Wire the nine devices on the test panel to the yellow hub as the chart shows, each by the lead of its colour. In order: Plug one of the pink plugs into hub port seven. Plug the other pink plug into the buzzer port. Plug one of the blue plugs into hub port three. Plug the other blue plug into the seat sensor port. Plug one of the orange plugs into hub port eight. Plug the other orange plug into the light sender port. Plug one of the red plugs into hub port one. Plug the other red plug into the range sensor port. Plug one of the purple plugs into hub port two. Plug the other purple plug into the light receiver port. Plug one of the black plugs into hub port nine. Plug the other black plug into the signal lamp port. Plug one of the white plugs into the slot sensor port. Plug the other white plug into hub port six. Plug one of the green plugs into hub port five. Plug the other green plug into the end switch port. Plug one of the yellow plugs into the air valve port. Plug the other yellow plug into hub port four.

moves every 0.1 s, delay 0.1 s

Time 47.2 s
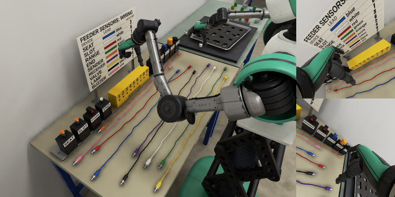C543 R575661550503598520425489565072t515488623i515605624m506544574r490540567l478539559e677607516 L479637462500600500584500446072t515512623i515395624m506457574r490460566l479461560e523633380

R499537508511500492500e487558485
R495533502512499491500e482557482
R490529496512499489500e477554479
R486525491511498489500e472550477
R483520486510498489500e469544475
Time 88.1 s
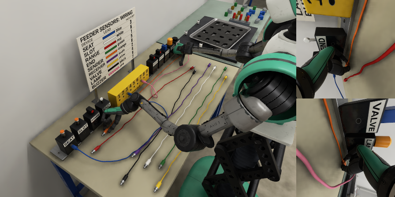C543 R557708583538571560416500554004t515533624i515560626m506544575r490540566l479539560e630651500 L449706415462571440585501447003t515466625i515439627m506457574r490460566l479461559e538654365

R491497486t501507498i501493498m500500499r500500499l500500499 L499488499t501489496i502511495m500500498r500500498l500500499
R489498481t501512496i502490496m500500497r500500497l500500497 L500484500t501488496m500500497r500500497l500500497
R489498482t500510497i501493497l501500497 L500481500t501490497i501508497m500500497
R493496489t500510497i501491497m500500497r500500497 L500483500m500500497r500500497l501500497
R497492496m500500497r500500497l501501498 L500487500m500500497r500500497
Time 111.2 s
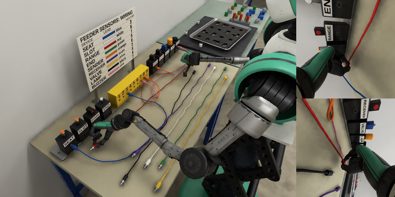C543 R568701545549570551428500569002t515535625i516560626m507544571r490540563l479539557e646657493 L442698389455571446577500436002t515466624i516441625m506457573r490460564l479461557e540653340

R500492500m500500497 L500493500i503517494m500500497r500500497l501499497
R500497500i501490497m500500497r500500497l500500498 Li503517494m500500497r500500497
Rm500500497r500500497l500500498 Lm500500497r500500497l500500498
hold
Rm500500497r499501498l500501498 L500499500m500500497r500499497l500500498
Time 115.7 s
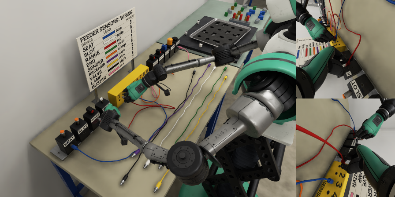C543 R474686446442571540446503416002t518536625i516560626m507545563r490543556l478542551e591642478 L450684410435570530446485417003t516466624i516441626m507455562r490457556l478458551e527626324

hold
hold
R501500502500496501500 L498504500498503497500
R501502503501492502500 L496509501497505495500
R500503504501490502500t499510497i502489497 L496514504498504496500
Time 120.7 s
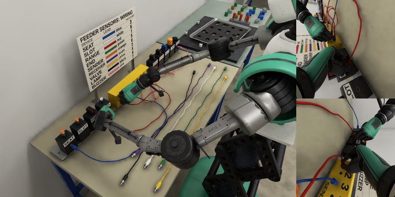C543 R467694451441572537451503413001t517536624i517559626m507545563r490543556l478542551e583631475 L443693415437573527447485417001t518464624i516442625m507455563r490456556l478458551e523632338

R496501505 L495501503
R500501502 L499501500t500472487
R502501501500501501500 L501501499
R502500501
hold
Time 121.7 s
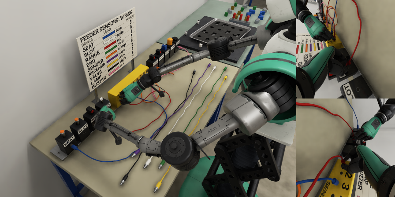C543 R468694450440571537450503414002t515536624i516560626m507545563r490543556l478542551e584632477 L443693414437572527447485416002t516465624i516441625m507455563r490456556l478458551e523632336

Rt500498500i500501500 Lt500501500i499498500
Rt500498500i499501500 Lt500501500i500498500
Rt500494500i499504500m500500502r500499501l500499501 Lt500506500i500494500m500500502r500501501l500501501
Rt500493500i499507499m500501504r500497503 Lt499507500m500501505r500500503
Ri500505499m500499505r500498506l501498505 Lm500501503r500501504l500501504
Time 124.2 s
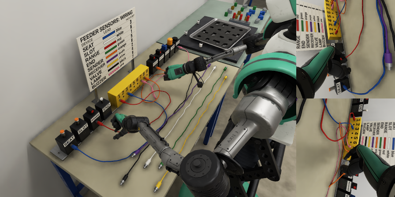C543 R531690496475570566407502464013t515527624i515567625m506543574r490540566l478539559e640643509 L465689395439579491503490401014t515474624i515433626m506457574r490459566l479461559e533617310

R540504535501514500500 L511504488501486501500
R540504535501515500500e528485508 L511503488501487502500
R540503536500515500500 L511503488501487502500
R540503536500515500500 L511503488501486503500
R540503536501514500500 L511503488501486503500
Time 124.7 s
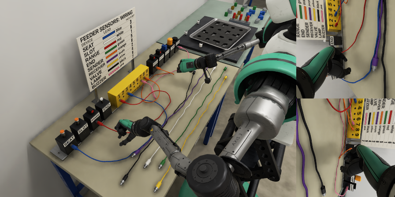C543 R553692515493571570401501489013t515527624i515567625m506543574r490540566l478539559e657636513 L471691388441578478527493404014t515474624i515433626m506457574r490459566l479461559e537616306

R540503536501514500500 L511504488500487503500e502500499
R540503536500514500500 L510504489500487504500
R540503536500515500500 L510503489500487504500
R540503536500515500500 L511504488500487503500
R539502536500514500500 L511504489499487503500
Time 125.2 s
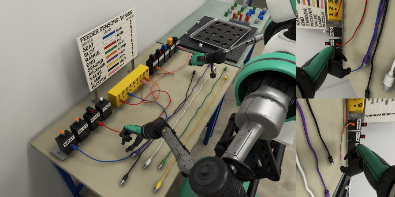C543 R575694534511571570401501515013t515527624i515567625m506543574r490540566l478539559e669624515 L477693381443575465549497413014t515474624i515433626m506457574r490459566l479461559e538617305

R539502536501514500500 L510505489499486503500
R539504535501515500500 L509506491499487503500
R536507526500516500500 L506509494499488502500
R531509516500516500500 L503511497499489502500
R521510505500513500500 L501509499500492502500
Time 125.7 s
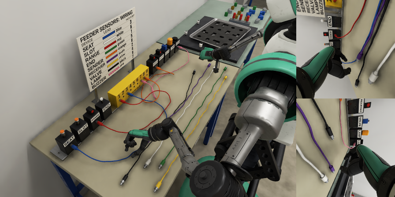C543 R596697550529571565409500541013t515527624i515567625m506543574r490540566l478539559e675614516 L481696376449572452568499427014t515474624i515433626m506457574r490459566l479461559e540623306

R512508498500509500500 L500506500500495501500
R505505497500505499500
hold
hold
hold
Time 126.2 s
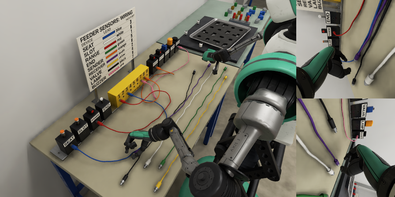C543 R601700550537570561414501551013t515527624i515567625m506543574r490540566l478539559e675616515 L481698376451571449572500431014t515474624i515433626m506457574r490459566l479461559e541628309

L497502494500499500500i500502500
L494504488t500495499i501506498m500500499r500500499
L494507488500499500500t500499500i500503500m500500501r500501500
L496508492t500498500i500503500m500499500
L499510496t501493498i501508498m500499498r500500498l500500498
L500511499t500501500i500501500m500499500r500499500l500500501
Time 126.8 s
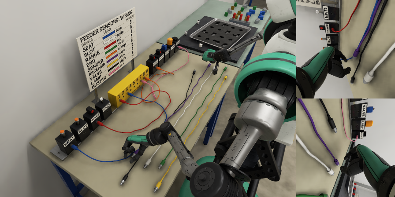C543 R600700550537570561414501551013t515527624i515567625m506543574r490540566l478539559e675616515 L479701372452571448573500432010t515472624i515436625m506457574r490460566l479461559e541627308

L501510501t499501501i499497501m500500501r500500501l500500501
L500508501
L501506501t500501501
R500500499t500502500i500497500 L502503503i500499500
R501506499500499501500t500504499i500497499 L505501508
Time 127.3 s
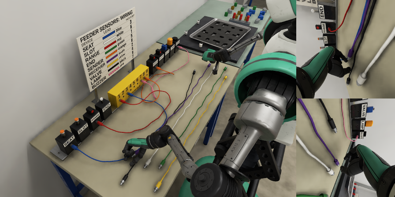C543 R600700550537570561414501551013t515527624i515567625m506543574r490540566l478539559e675616515 L479706372452571448573500432010t515471624i515436626m506456574r490460566l479461560e542630309

R501512499500498501500t501509498i501491498m500500498r500500498l501501499 L507501514
R501514499t500501500i500499500m500500501r500500501l501500500 L510501517
R500513500t500504499i500496499m500500499r500500499l500500499 L512500518t501499500
R500511500t499496501i499503501m500500502r500500501l500500501 L514500517i500499500
R500508500 L514500516
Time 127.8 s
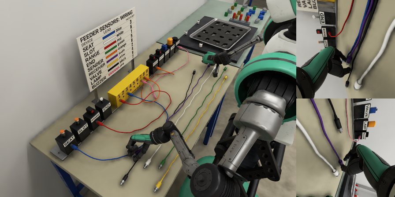C543 R601705550535571561413500549005t516532623i516562625m506543573r490540565l479539559e675619515 L483706378452571448573500432010t514471625i515436626m506456574r490460566l479461560e543635312

R500506500 L512501513
R500504500 L509502510t502500500e499507507
R500502500 L505502506
hold
hold
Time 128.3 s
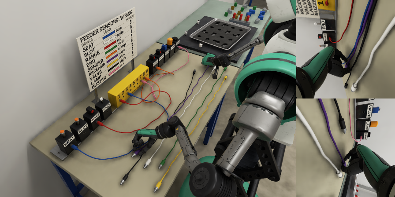C543 R601708550535571562413500549009t514530624i515564625m506543575r490540566l479539559e674621514 L488706384452571448573500432010t514471624i515435625m506456574r490460566l479461560e543639315

Rt501502500i500498500 L501501500t502497500i500503500
Rt501505500i500496500 Lt501496499i500503499
Ri501495500 Lt502489497i502511497m500500498r500499498l500500498
Rt501506498i501493498m500501499r500500499l500500499 Lt502483495i503517495m500500497r500500497
Rt502513496i502485495m500500497r500500497l500500497 Lt502484494i503517494m500500497r500500497l501500497
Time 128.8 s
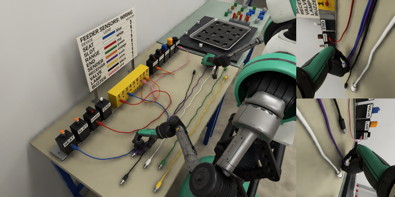C543 R600708550535571562413500549004t514533624i515562626m506543575r490540566l479539559e674621514 L488706385452571448573500432003t515465623i516439625m506456573r490460565l479461559e543639315

Rl501500497 Lt502485495m500500497r500500497
Rt502514496i503484495m500500497r500500497 Lm500500497r500500497l501499497
R501500500t502516495i503483494m500500497r500500497l501501498 L500499500m500500497r500500497
R501497500m500500497l500500498 L500497500m500500497r500500497l500500498
R501493500m500500497r500500497l500500498 L499493500m500500497r500500497l500500498
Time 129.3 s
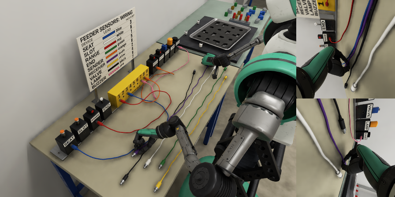C543 R601708550535571562413500549001t515536624i516560625m507544570r490540561l479540556e674621514 L489706385452571448573500432001t515464623i516440625m506456568r490460561l479460555e543639315

R500488500t501511497i502488496m500500497l500500498 L499488499t501491497i501510497m500500497l500500498
R500484499t501506498i501493498m500500497r500501497l500501498 L500484499t501495499i501505499m500500497r500499498l500499498
R500481499m500500497l500501498 L500482499m500500497
R500483500m500500497l500501498 L500483500i501506498m500499498r499499499l500499499
R500487500r500501499 L499487500t500494498i500507498r499499499l500499499
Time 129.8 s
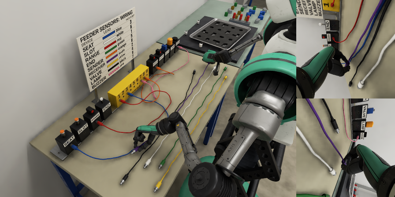C543 R601700550535571562413500549002t515535624i516560625m507544565r490541558l479541552e675616515 L489699384452571448573500432003t515465624i516439625m506456564r491459558l479459552e542637314

R500493500m500501498l500501499 L500493500
L500497500
Rr499501499 Li501507498r500498499
hold
hold
R496499501500496500500 L499499503499502500500
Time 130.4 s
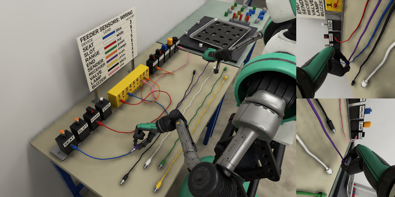C543 R601698550535571562413500549003t515535624i516560625m507545563r490542556l478542551e676614516 L488696385452571448573500432003t515465623i516440625m506455563r490457556l478458551e541635313

R491498501499493500500 L497498507499506500500
R485496501498488499500 L494497513499511500500
R479495501498483499500 L493496518499515500500
R476494502497481500500t501508498i501492498r500501500 L492495521499517500500
R475493502496481500500t501510497i501490497 L491494522499518500500t500491498i501509497
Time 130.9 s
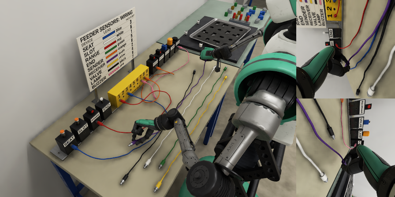C543 R593697550523572566405502531003t515535624i516560625m507545563r490542556l478542551e676612516 L486695391444570456561498420003t515465623i516440625m506455563r490457556l478458551e540634313

R474492501495481499500t502512496i502488496 L491494523499518499500t501490497i502511497
R473493500495480498500t501514495i502486495 L492494525499518499500t501488496i502513496
R471493499496480498500t502515495i503485495r500500499 L493494527499518500500t501486495i502514495
R470493498496481498500t502517494i503483494 L494494529499518500500t502484495i503516494
R469493496497481498500 L495493531499518500500t502484494
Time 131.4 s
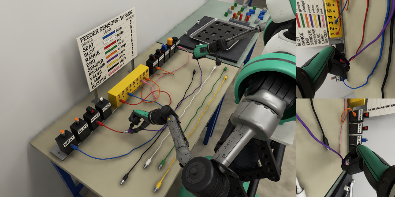C543 R578693550502577564400506496002t515535624i516560625m507545563r490543556l478542551e675611517 L481692405433569474532495405002t515464624i516440625m506455563r490457556l478458551e537632315

R468492494499480498500 L495492532499518500500i503516494
R468492492500480499500e485505505 L497492533499518499500
R469492491501480499500 L499493534499518499500
R469492490503480499500 L501493534499519500500
R470493487503480499500 L502492535499519500500
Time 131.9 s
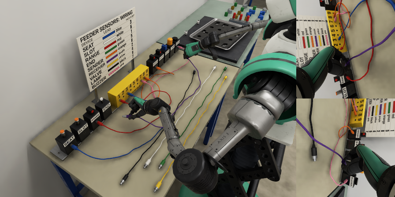C543 R560689547482577561408509461002t515535624i516560625m507545563r490543556l478542551e668614519 L479688423428569495500492400002t515464623i517440625m506455563r490457556l478458551e532633321

R471493485504481500500 L504492536499518499500
R471493484504481501500 L505492537499518499500
R471493483504480501500 L506493537499518500500
R472493484504480501500 L506493536499518500500
R473496490503480500500 L501496532498518499500
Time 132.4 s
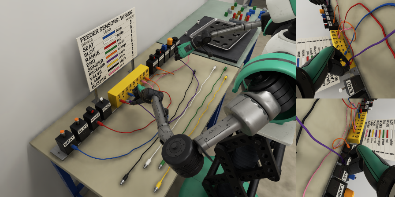C543 R544685538460572557427513433002t515535624i516560625m507545563r490543556l478542551e659617521 L481685443430570517468490406002t515464623i517440625m506455563r490457556l478458551e525631332

R474498497503481500500 L494497527498517499500
R479499502502485501500 L490499518499513499500
R486499504501490501500 L490500510500509500500e492489512
R494500503t502515495i502485494 L494500504
R499499501500498500500t502509497i501491497 Lt502490497i501511496
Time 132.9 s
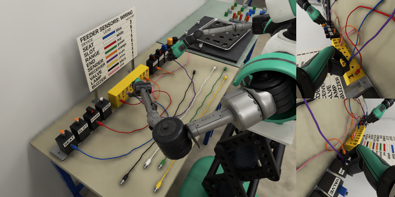C543 R532685538447570547446515417002t515535624i516560625m507545563r490543556l478542551e649621521 L478684454436570531447488416001t515464623i517440625m506455563r490457556l478458551e518626343

Rt502507498i501494498 Lt502495499i500507498
hold
Rt501507498 Li501506498
Lt501493498i501506498
R499502501 L500501499499501499500t501492498i501507498
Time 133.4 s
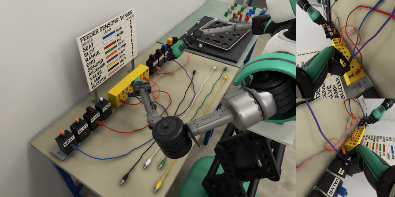C543 R532685538446570547447515416002t516535624i516560625m507545563r490543556l478542551e648622521 L478684454436570531447489416003t516465624i516440625m506455563r490457556l478458551e518625343

R499509503500499499500 L500506499497502495500
R498515504499498499500 L499511500495503492500
R496519504499499499500 L497515502496503494500
R495518504 L496517503
R496515503 L497515502500500499500
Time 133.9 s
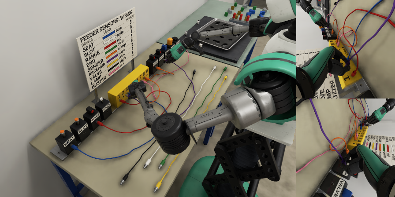C543 R531691539446571545449515416002t516535624i516560625m507545563r490543556l478542551e645625520 L477690454443577529443489419003t516465624i516440625m506455563r490457556l478458551e517625347

R498510503 L497511502
R497505502 L498506502
R497502502e495499500 L497502502
R496500502 L496500502
R496499503 L496500503t499493498
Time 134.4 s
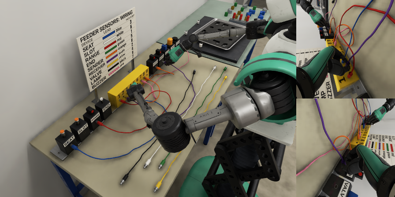C543 R529695541447571545448515416002t516535624i516560625m507545563r490543556l478542551e642627519 L475694455444577529443489419003t516465624i516440625m506455563r490457556l478458551e518628350

R496500503 L496500503
R496499503 L496499502
R497499502
Rt500509497i501491497 Lt500492497i501509497
Rt500511497i501489497 L499500501t501490497i502511497
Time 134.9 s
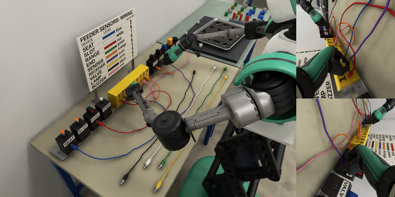C543 R528695542447571545449515416002t516535624i516560625m507545563r490543556l478542551e639628518 L474694456444577529443489419002t515465624i516440625m506455563r490457556l478458551e518628352

Rt500512496i501487496 Lt501493498i501508498
Rt501515495i502485494 Lt501492498
Rt501516494i503483493 L501500499t500489497i501510497
L503500497t501487496i502512496
L505501497t501490497i502510497
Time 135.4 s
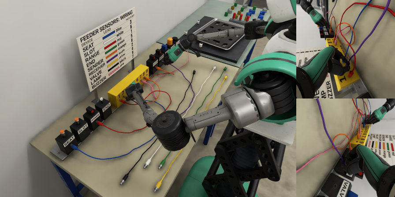C543 R528696542447571545449515416001t516536624i516560625m507545563r490543556l478542551e639628518 L474694456443577530443489419002t515464624i516440625m506455563r490457556l478458551e518628352

L504501497t500493498i501508498
hold
hold
Lt501493498
hold
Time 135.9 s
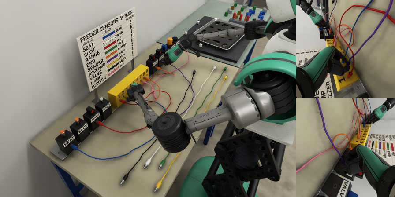C543 R528696542447571545449515416001t516536624i517560625m507545563r490543556l478542551e639628518 L476694455443577529443489419002t515465624i515440626m506455563r490457556l478458551e518628350

L500499501500499501500
L500500501502496504500
L499501502504494506500
L498501502
L497500502e498497502
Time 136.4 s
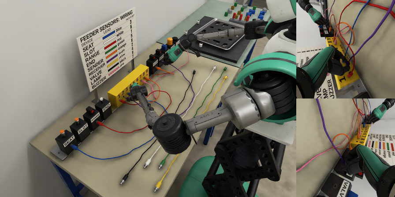C543 R528696542447571545449515416001t516536624i517560625m507545563r490543556l478542551e639628518 L475694456438573529448489415002t515465624i515440626m506455563r490457556l478458551e518628349

L496499503
L495500503
hold
hold
Lt500490497i502510497
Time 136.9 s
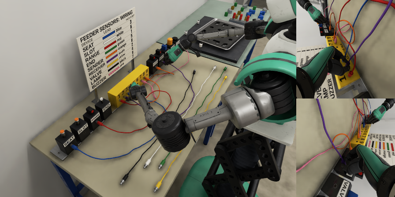C543 R528696542447571545449515416001t516536624i517560625m507545563r490543556l478542551e639628518 L474694457438573529448489415002t515465624i515440626m506455563r490457556l478458551e517627351

R497500501t502524490i504476490 L497499501t501484494i503516494
R495500503t502528487i504473487 L495499502t502477490i504523489
R493499504t503528487 L494499503t502474489i504526488
R493499504i505472487 L493500504t502472487i503528486
R493500505t502527488 L494501505
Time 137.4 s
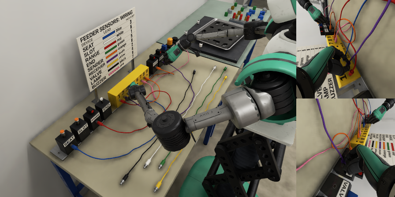C543 R527695542447571545449515416000t517537623i517560625m507545563r490543556l478542551e638628518 L473693457438573529448489415001t516464624i519441625m506455563r490457556l478458551e517627351

R493500506 L493501505t503472487
R492500506 L492500505
R491501506 L491500505
R491501506 L490501505
R492500506 L491501504
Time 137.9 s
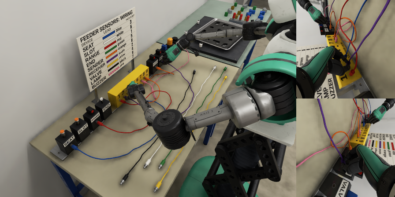C543 R526695543447572545449515415000t518537623i517560625m507545563r490543556l478542551e636629518 L472693458438573529448489415000t517463624i517441625m506455563r490457556l478458551e517628353

L492501504
R493501505 L493501503
R496501502t499527488 L497501501
R500501500 L500501499
R500501500 L501501499
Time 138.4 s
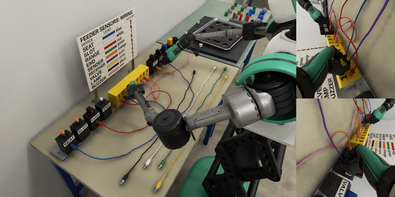C543 R526695543447571545449515416000t518537623i517560625m507545563r490543556l478542551e636629518 L472693458438573529448489415000t517463624i516441625m506455563r490457556l478458551e517628353

hold
hold
Lt500479491i503521491m500500499
Rt500521492i503478491 Lt500487495i502513495r500500499
Rt500507498i501492498 Lt500496499i501505499m500499500
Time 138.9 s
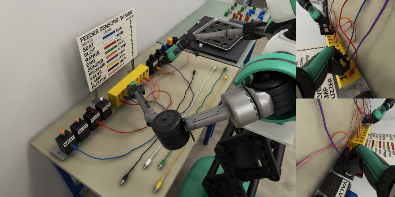C543 R526695543447571545448515416000t517537623i518560625m507545563r490543556l478542551e637628518 L472694458438573529448489415000t516463624i516441625m506455562r490457556l478458551e517628352

Rt500499500i498500500 Lt501500500i501500500m500500501r500500501
Rt500499500i493502500 Lt500501500i500499500r500500501
Rt501498500i498502500 Lt500501500i500499500
Rt500498500i499502500 Lt500502500i500499500r500500499
Rt500494500i498505499m500500502r500499501l500499501 Lt500503500i500498500
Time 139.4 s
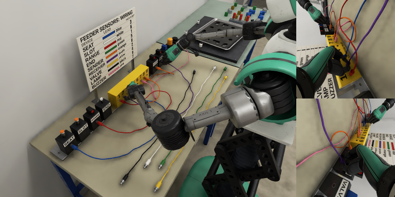C543 R526695543447571546448515416005t517534624i519562626m507545563r490543556l478542551e637628518 L472694458438573529448489415004t516466624i516438626m506455563r490457557l478458551e517628352

Rt499493500i497504499m500499506r500497503 Li500498499
Rr500498506l501498505 Li500498499
Rm500500506r500499504l501499503 Lt501500500
R501499499t499500500m500500502r500500503l501499506 L501499500i500498500
R504495497i499500500m499500502r500500502 L505494498
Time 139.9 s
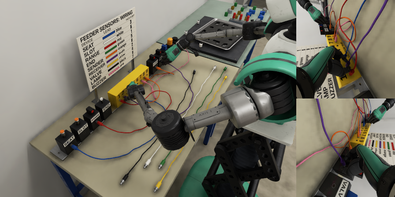C543 R526695543447571545448515416013t516527624i516567625m507544570r490540561l479540555e637628518 L472694458438573529448489415007t516468624i516437624m506455563r490457556l478458551e517628352

R509490493m499500502r500500502 L510488494500499500500i500498501
R518484489500504500500r500500502l500500502 L516481483500496500500t499501500i499500501m500501503r500501502l500501502
R525483485500509501500m500500502r500500502 L518480472501491500500t499505500i499498500m500501506r500502506l500501503
R525488486500514501500m500500502r500500502 L512487463501486501500i499498500m500501504r500500505l501503504
R522496489500516501500m500500502r500500502 L504498460501483501500m500502505r500501503l501501505
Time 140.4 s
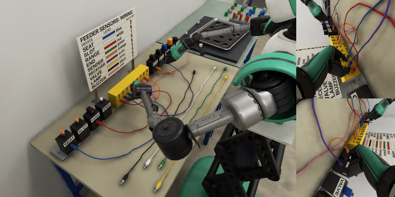C543 R534689538450571550441515420013t515527624i515567625m506543572r490540565l478539560e647623520 L478686449435572524456490411011t516471624i515434625m507456567r490459560l478460553e518625342

R518501493499517502500 L498504460501482501500m500502504r500500502l500500503
R517505495499518502500 L496505460501481500500r500500502l500500503
R516505496500518502500 L496504460501481501500m500500502r500500502
R516504497500518502500 L497504459502481501500m500499502r500500502l500500502
R516503497500518503500 L498504459502481501500r500500502
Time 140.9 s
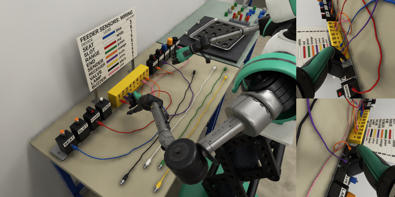C543 R544690535466570563419512442013t515527624i515567625m506543574r490540566l479539560e657621520 L477688427430571503487491401012t515473624i515433625m507458572r490459564l479461558e526628326

R516503497501518503500 L497504459501481501500r500500502
R515504496501517502500 L497504460501481501500m500499501r500501501
R515504496500517502500 L496505460501481501500r500501501
R515504497500518502500 L496505460501481501500
R516504497500518502500 L497505459500481501500
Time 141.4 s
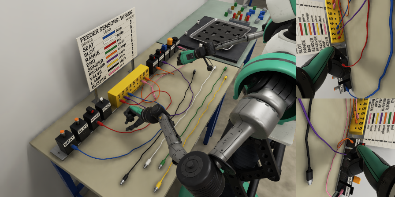C543 R553692534484569570405508470013t515527624i515567625m506543574r490540566l479539560e663627516 L476690405432570481521494402013t515473624i515433625m507457574r490460566l478461559e533626315

R516504497500517502500 L497504459500481501500e504488489
R516504496500517502500 L497504460501481500500
R515504496500518502500e499509495 L496505460501481500500
R515504497501518502500 L496505459501481501500
R515504497501517501500 L496504459501481501500
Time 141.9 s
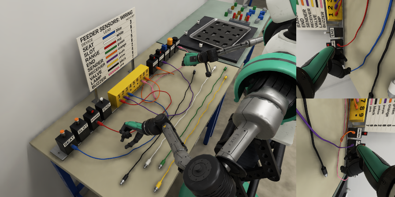C543 R562694532504569572400504502013t515527624i515567625m506543574r490540566l479539560e665632513 L475692383441570460553496415013t515473624i515433625m507457574r490460566l478461559e536620308

R516505497500517501500 L496504459501481501500
R516505497500517502500 L496504459500481501500
R515505498500518502500 L497505460500481501500
R511508498500517501500 L501508466501482500500
R507510499500516501500 L506511475501483500500
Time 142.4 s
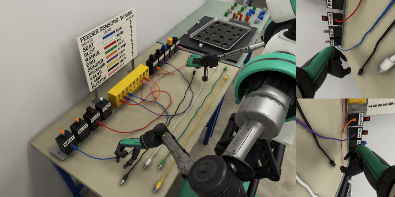C543 R571697531524570567406501533013t515527624i515567625m506543574r490540566l479539560e664638509 L473694361456570444578499438013t515473624i515433625m507457574r490460566l478461559e538615305

R503510500500512501500 L509511485500486500500
R500508500500508501500 L508508493500491500500
L505504497500495500500
R500501500500501500500
hold
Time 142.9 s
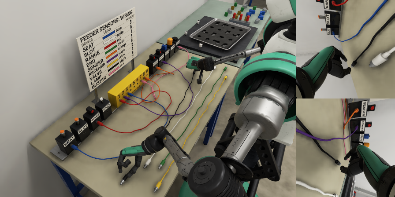C543 R572701530533571563412500547013t515527624i515567625m506543574r490540566l479539560e660645505 L477699355467571438588500453013t515473624i515433625m507457574r490460566l478461559e538617305

hold
R501500500500496500500t500501500i500498500
R501501500500492499500t500502500
R502502500500490499500t500508498i501492498m500500498r500500498l500500498
R502502500500490500500t499500500i500499500m500500501r500501500l501500500 L500500500500501501500t500499500i500502500
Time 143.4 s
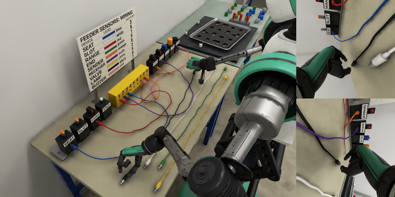C543 R573701530529570565409500541011t515529624i515565625m506543574r490540566l479539560e661643506 L477699355467571438588500453013t515473624i515433625m507457574r490460566l478461559e538618305

R502503500500491500500t500504499i501495499m500500499r500500499l500500499 L500505500500504501500t500497499i501504499
R502506500500493500500t500497501i499503501m500500502r500500501l500500501 L501510499500506500500t500499500i500502500
R501510500500496500500t500501500i500498500m500501500 L501512499500505500500t500497500i500503500
R500512500t500497501i499503501m500500501 L501512500t500492499i501508498m500500498r500500497l501500498
R499511500 L500511500t500501500i500499500m499500501r499500500l501500500
